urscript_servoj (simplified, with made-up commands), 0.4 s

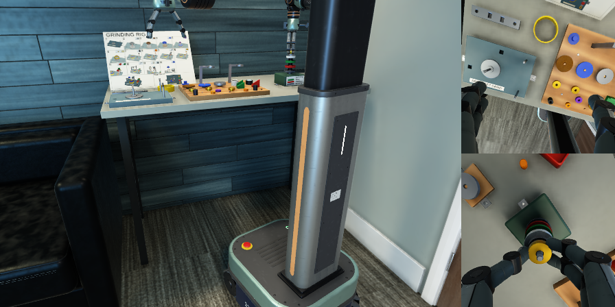R joints 14 24 88 -156 102 47, 486 -385 1019, 0 1 -100, -68 73 1, 18, tips 0 -18 144, 12 18 146, -12 17 146. L joints 31 0 84 0 -115 90, 563 239 1105, 0 0 -100, 0 -100 0, 126, tips 0 75 145, 12 -74 147, -12 -74 147. Torso joints 941. Base. Camera -677 709 1124, 78 -49 -39, -53 -85 -1
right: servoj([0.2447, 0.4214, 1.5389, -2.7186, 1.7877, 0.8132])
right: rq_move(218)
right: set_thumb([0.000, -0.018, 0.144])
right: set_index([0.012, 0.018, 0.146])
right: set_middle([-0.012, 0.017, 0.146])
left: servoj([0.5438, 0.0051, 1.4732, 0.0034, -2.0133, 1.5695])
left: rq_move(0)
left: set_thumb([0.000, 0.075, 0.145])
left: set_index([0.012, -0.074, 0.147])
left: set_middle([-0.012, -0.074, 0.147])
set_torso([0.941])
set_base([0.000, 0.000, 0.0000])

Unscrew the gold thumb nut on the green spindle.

right: servoj([0.2482, 0.4146, 1.5395, -2.7318, 1.7920, -0.0453])
right: rq_move(247)
right: set_thumb([0.000, 0.018, 0.121])
right: set_index([0.012, -0.011, 0.131])
right: set_middle([-0.012, -0.013, 0.131])
left: servoj([0.5431, 0.0047, 1.4741, 0.0030, -2.0136, 1.5695])
set_base([0.000, 0.000, 0.0002])
